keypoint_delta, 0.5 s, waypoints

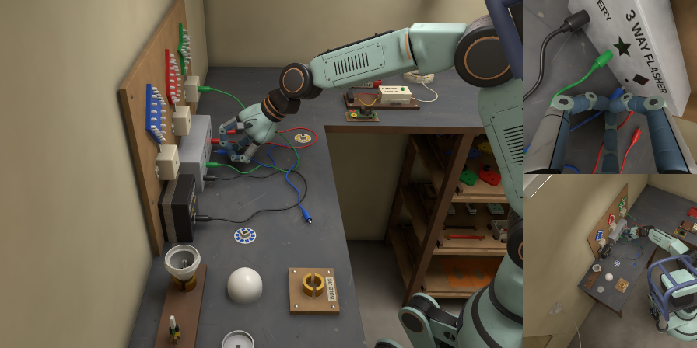R -76 577 850, -65 76 7, -28 -33 90, 0, tips 0 -9 134, 5 3 131, -7 6 135. Base. Camera 1452, 0 60 80, 100 0 0

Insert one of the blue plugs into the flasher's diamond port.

R488494497511510499511510499t500511492i489494492m515489487 B500500500
